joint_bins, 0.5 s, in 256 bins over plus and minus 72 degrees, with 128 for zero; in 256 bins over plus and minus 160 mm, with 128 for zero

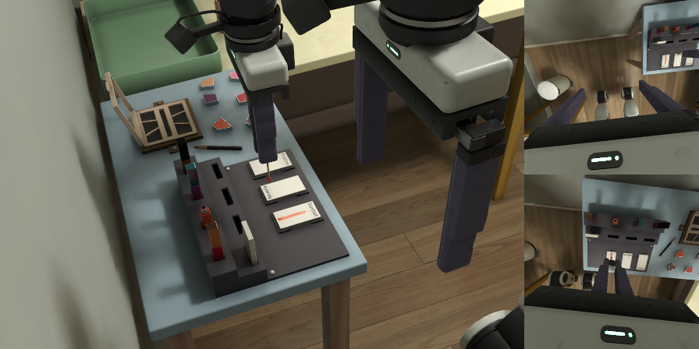R joints 86 56 -78 97 89 -99 -134, 478 -307 158, 0 0 -100, -9 -100 0, 13. L joints 117 6 -92 76 -64 98 -109, 440 -18 311, 0 0 -100, 0 -100 0, 128. Torso joints 261. Base. Camera 652 300 691, -19 -71 -68, -94 34 -9

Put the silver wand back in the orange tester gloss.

130 103 127 81 121 129 105 17 128 128 128 129 128 128 128 255 129 128 128 128
